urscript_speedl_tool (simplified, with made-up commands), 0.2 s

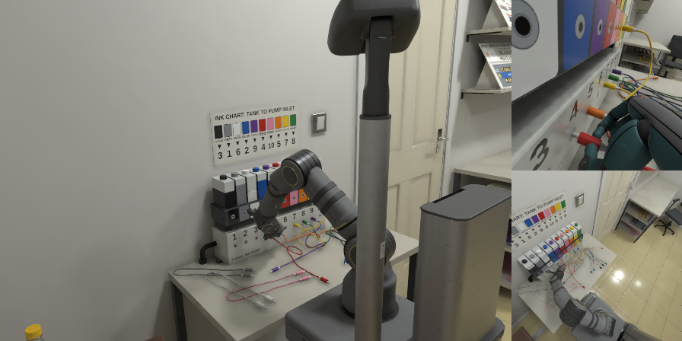R 27 631 1318, -32 82 48, 83 0 55, 3, tips 15 27 91, 15 47 92, 5 37 53. Base. Camera 696, -1 26 96, 100 5 0

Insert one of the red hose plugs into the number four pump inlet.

speedl(in_tool([0.006, -0.003, -0.001, 0.00, 0.00, 0.00]), a=5)
rq_move(255)
set_thumb([0.007, 0.037, -0.015])
set_index([0.010, -0.026, -0.021])
set_middle([0.000, 0.000, 0.005])
set_base([0.000, 0.000, 0.00])
